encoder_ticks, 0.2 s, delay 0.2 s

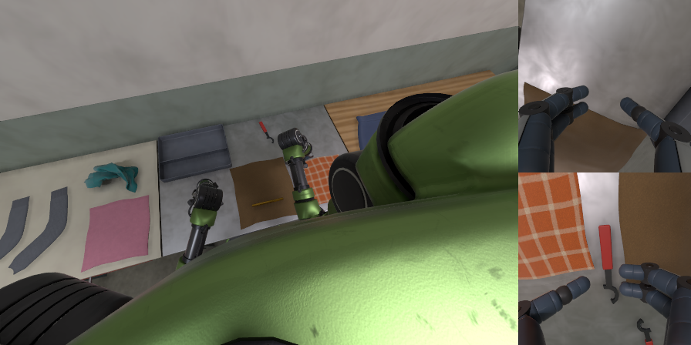R joints 12 -12 117 -41 -102 -99, 359 -350 77, 0 0 -100, 21 98 0, 32, tips 0 -25 129, 12 24 130, -12 24 130. L joints -39 -20 128 -29 -80 -133, 341 80 101, 0 0 -100, 98 17 0, 40, tips 0 29 145, 12 -28 147, -12 -28 147. Torso joints 680. Base. Head -24 67. Camera 84 -24 861, 35 -16 -92, -40 -91 0
2179,1912,3381,1580,888,918,32,0,-25,129,12,24,130,-12,24,130,1609,1819,3501,1715,1139,531,40,0,29,145,12,-28,147,-12,-28,147,680,0,0,2048,1777,2814

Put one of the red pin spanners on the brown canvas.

2172,1907,3288,1589,953,992,32,0,-25,129,12,23,130,-12,23,130,1609,1819,3501,1715,1139,531,40,0,29,145,12,-28,147,-12,-28,147,680,0,0,2048,1778,2812
